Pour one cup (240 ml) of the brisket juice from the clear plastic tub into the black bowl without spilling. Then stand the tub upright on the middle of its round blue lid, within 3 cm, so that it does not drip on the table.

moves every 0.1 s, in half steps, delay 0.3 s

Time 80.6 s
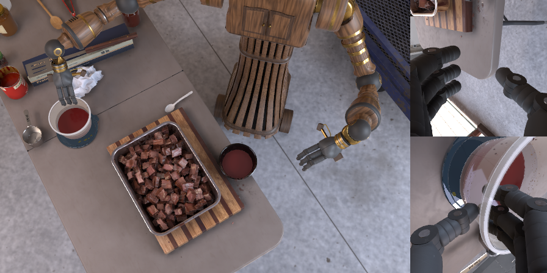C569 R348977479508583446518445418000t500491644i523513646m500506646r477509645e412923561 L581952400432568474562573529039t500529645i523471646m500472647r477472647e650955484

R500506497
R501514494
R501520494501500502500
R500522497
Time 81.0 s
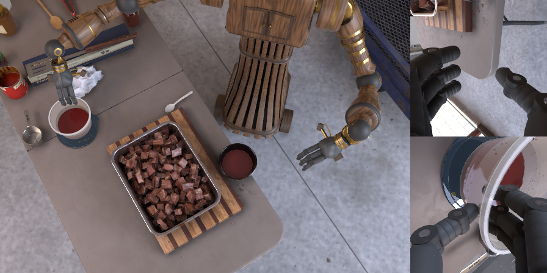C569 R348977479508583446518445418000t500491644i523513646m500506646r477509645e413923561 L581952400432568474562573529039t500529645i523471646m500472647r477472647e650955484

R500518497
R502516499
R501512502
R501506502
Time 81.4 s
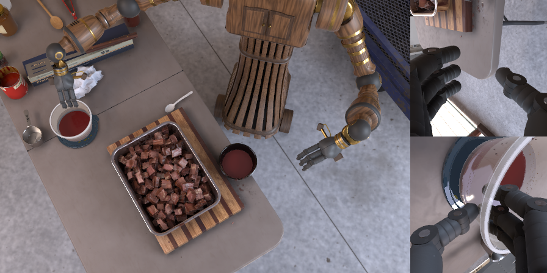C569 R348982478508584446518446418000t500491644i523513646m500506646r477509645e414925558 L581952400432568474562573529039t500529645i523471646m500472647r477472647e650955484

R501504502
hold
R500504500
hold
